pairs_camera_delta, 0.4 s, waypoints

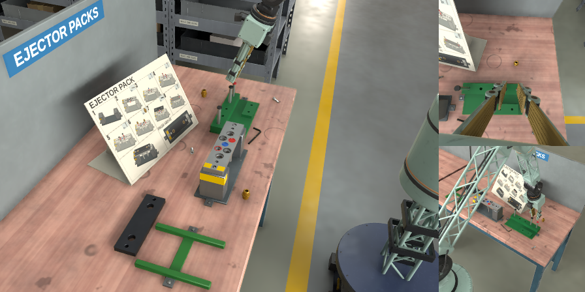R 55 -269 1426, -36 64 68, 40 -55 74, 32. Camera 821, 6 -78 -63

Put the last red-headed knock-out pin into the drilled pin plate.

position x=+2 y=-16 z=+22 rotation rx=+0.6 ry=+1.1 rz=+1.7 grip=-1
